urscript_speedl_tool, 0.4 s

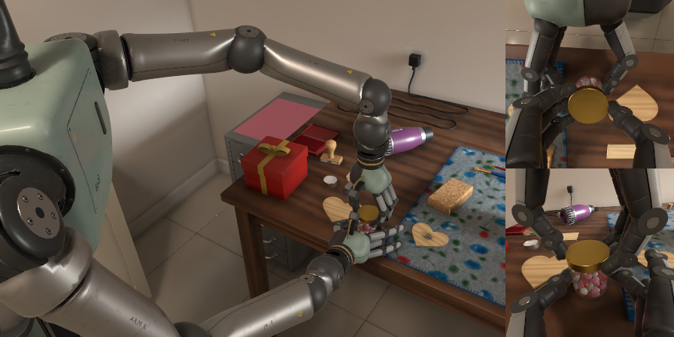R 182 841 880, 51 25 82, 85 0 -53, 42, tips 0 -31 144, 23 80 145, 0 29 147, -23 80 145. L 188 806 894, 0 100 1, -77 -1 64, 49, tips 0 32 144, 23 -26 146, 0 -35 147, -23 -25 145. Camera 879, -7 59 81, 99 11 0

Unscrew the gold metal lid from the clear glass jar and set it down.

speedl(in_tool([0.000, 0.000, 0.000, 0.00, 0.00, 0.00]), a=5) # right
rq_move(201) # right
set_thumb([0.000, 0.000, 0.000]) # right
set_index([0.000, 0.000, 0.000]) # right
set_middle([0.000, 0.000, 0.000]) # right
set_ring([0.000, 0.000, 0.000]) # right
speedl(in_tool([0.001, 0.002, 0.000, 0.01, 0.00, -2.04]), a=5) # left
rq_move(185) # left
set_thumb([0.000, 0.000, 0.000]) # left
set_index([0.000, 0.000, 0.000]) # left
set_middle([0.000, 0.000, 0.000]) # left
set_ring([0.000, 0.000, 0.000]) # left
